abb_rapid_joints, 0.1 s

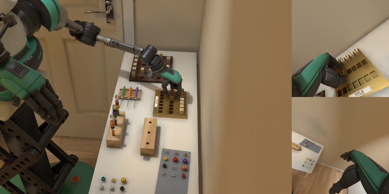R joints 99 79 -45 121 -88 104 -140, 368 -307 479, -1 0 -100, 100 0 -1, 96, tips 15 -12 123, 21 106 124, 4 106 125, -13 107 122, -28 104 102. L joints 22 42 -22 96 23 -67 38, 545 322 44, 0 1 -100, -97 -24 0, 12, tips 16 -29 125, 15 -66 126, 7 -44 67, -10 -41 59, -22 -41 53. Torso joints 304. Base. Camera 795 -789 1036, -24 71 -66, 95 31 0
T_ROB_R: MoveAbsJ [98.6,79.2,-45.4,121.2,-87.9,104.3,-140.0], vmax, fine, tool0;
T_ROB_R: g_MoveTo 96.0;
T_ROB_R: Set_thumb [15.0,-12.1,123.1];
T_ROB_R: Set_index [21.1,105.7,124.2];
T_ROB_R: Set_middle [4.0,106.3,125.3];
T_ROB_R: Set_ring [-12.5,106.7,121.6];
T_ROB_R: Set_little [-28.1,104.4,102.2];
T_ROB_L: MoveAbsJ [22.0,41.9,-22.4,96.0,23.3,-66.7,37.7], vmax, fine, tool0;
T_ROB_L: g_MoveTo 11.6;
T_ROB_L: Set_thumb [15.7,-28.5,124.8];
T_ROB_L: Set_index [15.2,-66.4,125.9];
T_ROB_L: Set_middle [6.8,-43.8,67.2];
T_ROB_L: Set_ring [-10.1,-40.6,59.2];
T_ROB_L: Set_little [-22.2,-40.6,53.3];
Set_torso [304.3];
Set_base [0.0,0.0,0.0];

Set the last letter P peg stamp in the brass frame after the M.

T_ROB_R: Set_thumb [14.9,-12.0,123.1];
T_ROB_L: MoveAbsJ [22.1,43.1,-21.4,98.3,24.5,-68.9,37.6], vmax, fine, tool0;
T_ROB_L: g_MoveTo 12.5;
T_ROB_L: Set_thumb [14.7,-27.9,124.8];
T_ROB_L: Set_index [14.8,-66.3,125.9];
T_ROB_L: Set_middle [6.7,-44.2,69.7];
T_ROB_L: Set_ring [-10.2,-40.6,63.6];
T_ROB_L: Set_little [-21.1,-40.1,57.0];
Set_base [0.0,0.1,0.0];
